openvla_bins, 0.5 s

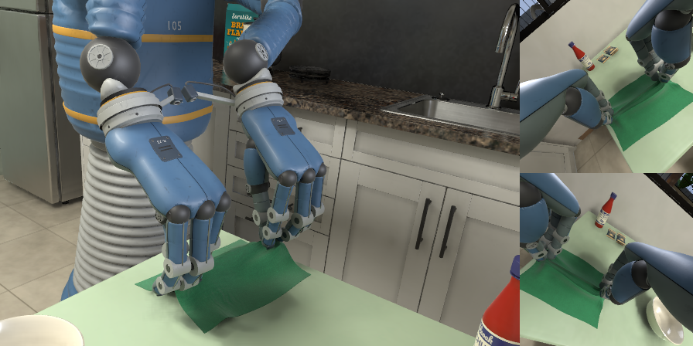R -110 143 669, -8 94 34, 75 28 -60, 0, tips 27 62 198, 38 83 201, 8 79 199, -22 80 194. L 20 104 808, -8 94 34, -63 -31 71, 0, tips 27 -64 199, 38 -84 201, 7 -79 199, -22 -81 194. Camera 424, 8 -94 -33

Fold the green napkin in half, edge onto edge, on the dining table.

135 103 114 129 125 127 0 128 128 128 128 128 128 128 128 128 128 128 128 132 102 117 128 125 127 0 128 128 128 128 128 128 128 128 128 128 128 128
